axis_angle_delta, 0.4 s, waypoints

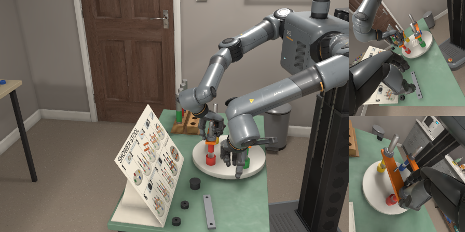R 485 75 167, -1 1 -100, -93 -37 1, 44, tips 17 17 123, 26 77 125, 6 77 125, -13 40 66. L 486 400 232, 0 0 -100, 0 100 0, 49, tips 17 -14 123, 27 -79 125, 6 -79 125, -13 -40 67. Base. Camera 801 1314 916, -12 -88 -46, -99 15 -3

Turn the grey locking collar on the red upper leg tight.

right position: -0.1 0.0 0.0; rotation: -0.04 -0.01 -1.00 2.1; gripper: 3.0; thumb: 0.0 1.0 0.0; index: -0.1 -0.6 -0.1; middle: 0.0 -0.6 -0.1; ring: 0.0 0.0 0.0
left position: 0.0 0.0 0.0; gripper: 4.9; thumb: 0.0 0.0 0.0; index: 0.0 0.0 0.0; middle: 0.0 0.0 0.0; ring: 0.0 0.0 0.0
base: 0.0 0.0 0.0
